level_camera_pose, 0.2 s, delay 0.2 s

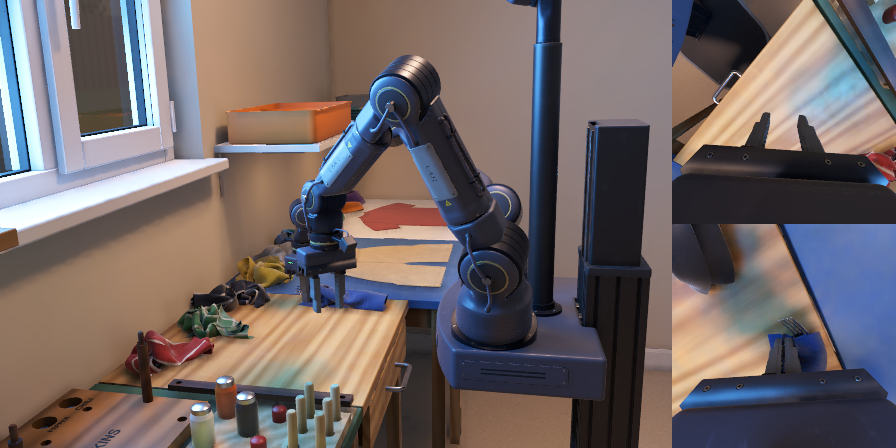R -96 574 1638, 0 100 1, 63 -1 78, 2. L -33 462 1268, 0 100 0, -90 0 -43, 39. Base. Camera 1353, -1 23 97, 100 4 0
R476644659500600501563499578002 L492616567500600500410500457039 B500500500

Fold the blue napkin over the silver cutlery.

R476638660501600500564500577006
